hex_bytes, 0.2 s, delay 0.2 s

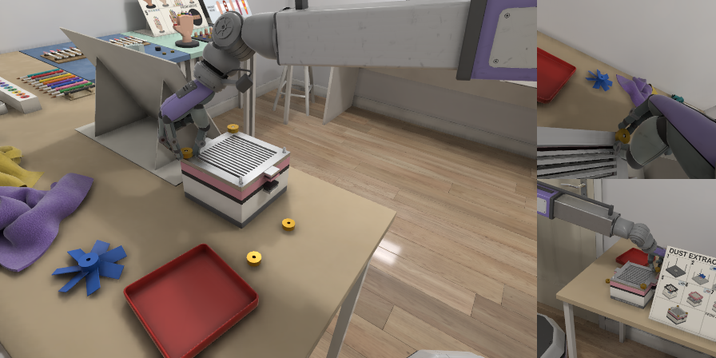R -147 339 561, 0 100 0, -92 0 -40, 19, tips 17 29 122, 24 62 123, 6 64 123, -8 29 65, -17 31 57. Base. Camera 1216, 3 58 81, 100 -5 0

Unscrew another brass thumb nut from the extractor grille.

8098017FD81D7FBCC7BDE8027D38027F982D8037FF8248008027FF7F2800800800800800800
